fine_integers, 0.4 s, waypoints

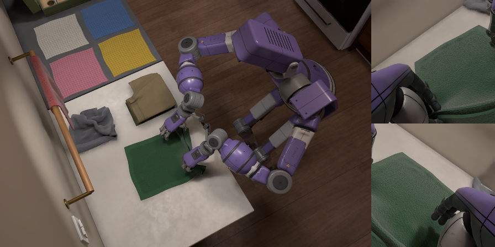R 547 -70 867, 0 3 -100, 100 0 0, 75, tips 15 2 124, 21 92 125, 4 91 125, -12 92 121. L 547 87 867, 0 -3 -100, -100 0 0, 14, tips 16 -32 125, 21 -60 126, 4 -62 125, -13 -55 122. Base. Camera 823 574 2415, -20 -39 -90, -89 46 0
54652,-7048,86656,-22020,-22024,-316,7457,1476,178,12435,2072,9151,12522,416,9118,12483,-1248,9232,12125,54725,8730,86673,22002,-22045,324,1352,1553,-3232,12457,2125,-5981,12554,421,-6188,12487,-1271,-5542,12202,0,0,0

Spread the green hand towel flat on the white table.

54619,-7032,86581,-21983,-21991,-294,7461,1487,213,12434,2067,9074,12517,421,9087,12481,-1242,9238,12120,54317,8746,86187,21946,-21987,270,1139,1546,-3283,12449,2124,-5967,12538,421,-6088,12587,-1272,-5578,12203,75,-6,0
